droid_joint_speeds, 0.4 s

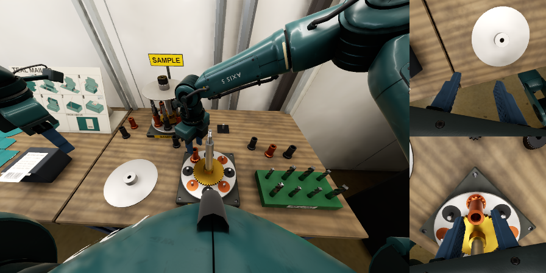R joints 117 -2 -123 90 -59 60 19, 418 51 117, 1 0 -100, 83 -55 0, 40. L joints 146 86 -126 124 -75 104 9, 319 370 232, 0 0 -100, -50 -87 0, 50. Torso joints 409. Base. Camera 110 3 488, 69 3 -72, 4 -100 0

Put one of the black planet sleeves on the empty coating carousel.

[0.00, 0.26, -0.04, -0.20, 0.05, 0.20, -0.30, 0.64, 0.00, 0.00, 0.00, 0.00, 0.00, 0.00, 0.00, 0.55, 0.001, 0.000, 0.000, 0.000]
